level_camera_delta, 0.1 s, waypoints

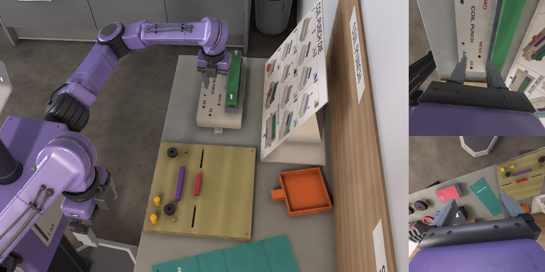R -251 794 389, 0 100 1, 23 -1 97, 94. L -24 1039 953, 1 100 0, 98 -1 -22, 45. Base. Camera 1148, -5 81 59, 100 6 0

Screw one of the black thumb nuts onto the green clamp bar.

R500500500499499501500 L468508457499500501500 B500500500
